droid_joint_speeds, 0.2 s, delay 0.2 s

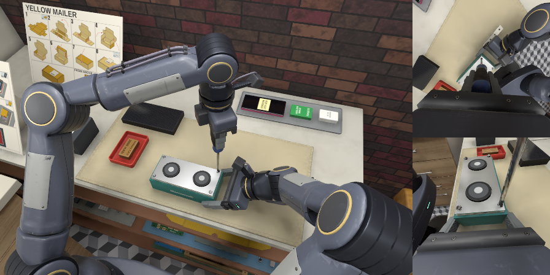R joints 3 33 2 113 48 48 50, 412 -36 826, -3 81 -58, 100 4 0, 90. L joints -14 47 55 65 -46 103 -169, 446 -41 1020, 0 0 -100, -77 -64 0, 29. Torso joints 385. Base. Camera 69 -184 1542, 56 25 -79, 37 -93 -4

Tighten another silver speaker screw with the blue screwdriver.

[0.00, 0.00, 0.00, 0.01, 0.00, 0.00, 0.00, 0.27, -0.07, -0.08, -0.11, -0.06, 0.09, 0.00, 0.52, 1.00, 0.000, 0.000, 0.000, 0.00]
